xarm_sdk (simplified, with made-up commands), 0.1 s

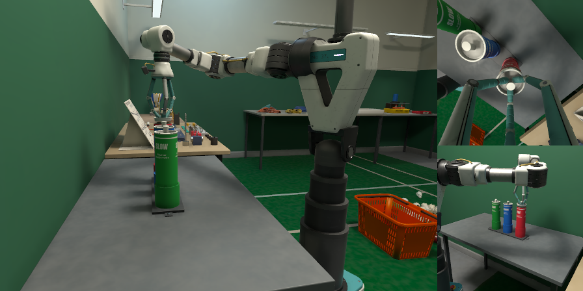R 378 -493 265, 0 0 -100, -23 -97 0, 10, tips 0 -10 199, 10 6 199, -11 7 199. Base. Camera 876 490 374, -61 -77 -20, -79 62 2
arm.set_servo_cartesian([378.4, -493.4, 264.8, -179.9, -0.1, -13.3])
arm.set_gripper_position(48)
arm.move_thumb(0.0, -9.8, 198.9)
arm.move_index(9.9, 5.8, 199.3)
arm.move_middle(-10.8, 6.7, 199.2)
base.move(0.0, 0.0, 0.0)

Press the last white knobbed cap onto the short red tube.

arm.set_servo_cartesian([378.9, -492.5, 255.9, -179.8, -0.1, -13.3])
arm.set_gripper_position(0)
arm.move_thumb(0.0, 2.3, 194.7)
arm.move_index(-7.3, -4.8, 191.8)
arm.move_middle(6.6, -4.1, 191.6)
base.move(0.1, 0.0, 0.0)
